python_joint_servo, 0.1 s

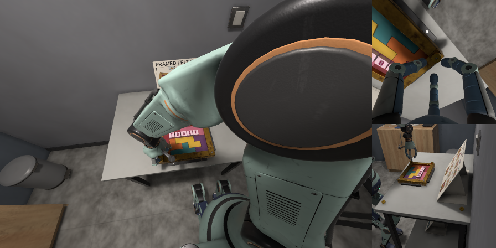R joints -48 16 122 -13 35 -47, 248 298 85, 1 1 -100, -26 96 1, 35, tips 0 -25 147, 22 12 146, -22 13 147. Torso joints 203. Base. Camera 44 200 656, 52 -7 -85, -14 -99 0
arm.servo_j([-0.837, 0.274, 2.130, -0.231, 0.617, -0.822])
arm.gripper.move(0.035)
arm.move_thumb(0.000, -0.025, 0.147)
arm.move_index(0.022, 0.012, 0.146)
arm.move_middle(-0.022, 0.013, 0.147)
torso.move(0.203)
base.move(0.000, 0.000, 0.000)

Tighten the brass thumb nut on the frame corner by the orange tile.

arm.servo_j([-0.845, 0.288, 2.151, -0.234, 0.587, -0.955])
arm.move_index(0.023, 0.013, 0.146)
arm.move_middle(-0.022, 0.012, 0.147)
